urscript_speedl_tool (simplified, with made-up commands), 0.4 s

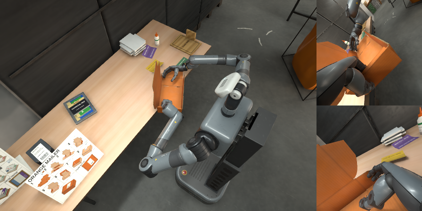R 25 1279 1010, -56 36 -75, -77 10 63, 62, tips 17 7 124, 27 86 125, 6 86 125, -17 92 121. L 3 1301 739, -26 97 3, -12 0 -99, 4, tips 17 -36 123, 24 -56 125, 6 -57 124, -13 -56 121. Base. Camera 2237, -3 86 51, 100 4 0

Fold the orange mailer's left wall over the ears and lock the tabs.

right: speedl(in_tool([0.002, 0.001, -0.003, 0.00, 0.00, 0.00]), a=5)
right: rq_move(90)
right: set_thumb([0.000, 0.000, 0.000])
right: set_index([0.000, 0.000, 0.000])
right: set_middle([0.000, 0.000, 0.000])
right: set_ring([0.002, -0.006, 0.000])
left: speedl(in_tool([-0.091, 0.023, 0.022, 0.07, 0.00, 0.28]), a=5)
left: rq_move(255)
left: set_thumb([0.000, 0.000, 0.000])
left: set_index([0.000, 0.000, 0.000])
left: set_middle([0.000, 0.000, 0.000])
left: set_ring([0.000, 0.000, 0.000])
set_base([0.000, 0.000, 0.000])
